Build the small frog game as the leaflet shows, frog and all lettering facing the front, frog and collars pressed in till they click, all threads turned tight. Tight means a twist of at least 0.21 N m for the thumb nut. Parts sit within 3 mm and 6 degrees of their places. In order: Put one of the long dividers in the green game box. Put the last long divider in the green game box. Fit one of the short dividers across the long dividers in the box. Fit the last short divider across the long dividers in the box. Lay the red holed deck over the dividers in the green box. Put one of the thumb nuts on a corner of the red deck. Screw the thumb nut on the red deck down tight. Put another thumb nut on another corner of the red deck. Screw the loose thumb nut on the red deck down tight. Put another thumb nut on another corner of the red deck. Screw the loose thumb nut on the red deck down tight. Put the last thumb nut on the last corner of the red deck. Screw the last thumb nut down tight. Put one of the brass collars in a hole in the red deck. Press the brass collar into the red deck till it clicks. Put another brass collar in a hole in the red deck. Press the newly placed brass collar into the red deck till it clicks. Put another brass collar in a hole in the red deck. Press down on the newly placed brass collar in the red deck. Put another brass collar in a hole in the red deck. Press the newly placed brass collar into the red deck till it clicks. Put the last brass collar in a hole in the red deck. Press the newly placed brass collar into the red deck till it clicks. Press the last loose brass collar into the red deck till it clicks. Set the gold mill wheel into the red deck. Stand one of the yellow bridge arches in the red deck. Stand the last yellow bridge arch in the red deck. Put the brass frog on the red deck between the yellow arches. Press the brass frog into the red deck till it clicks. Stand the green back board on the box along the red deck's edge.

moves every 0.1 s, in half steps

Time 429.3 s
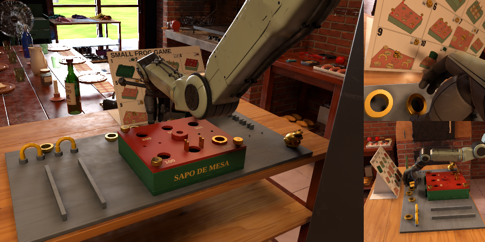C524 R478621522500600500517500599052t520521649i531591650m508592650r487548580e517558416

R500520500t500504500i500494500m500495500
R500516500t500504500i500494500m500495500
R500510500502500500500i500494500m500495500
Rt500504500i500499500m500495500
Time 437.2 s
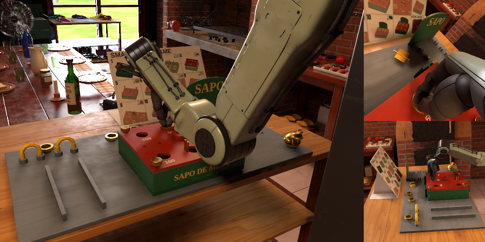C524 R489604485498600501564501577000t516550647i530554647m507560649r487550570e523572393

R512548504r500501498
Ri496492496r500501498
Rr500501499
hold
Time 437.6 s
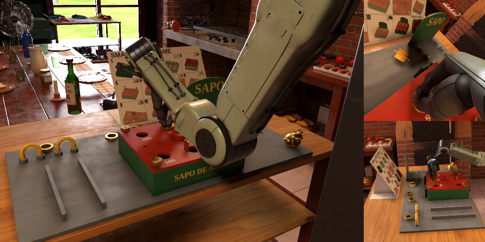C524 R489604485497600501564501577000t517551647i531555647m508560649r487551568e523572393

Ri496491495
R512542504t507530486i496492496m499486492
R512524504t505512494i499504500m500500497r500499503
R512502504t503483502i503526504m501518501r500497508
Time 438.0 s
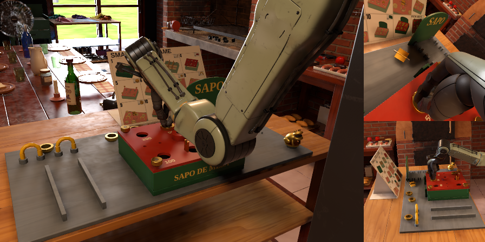C524 R489604485498600500564501577000t517552647i529559648m507563648r487550570e523572393

R512474504t503472502i502535503m501534502r500499509
R497452508500496498500t501468503i503531502m501527502r500499507
R473464525500486498500t500479500i499517499m500516500r500500505
R448494546500476498500i499506499m500505499
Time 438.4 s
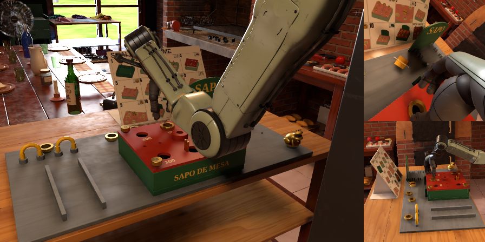C524 R487597489500600500559500581055t519520649i531594650m508593650r487549579e521570396

R433520564500470500500
R430532572502466500500
R432534572502466500500
R435532570502466502500
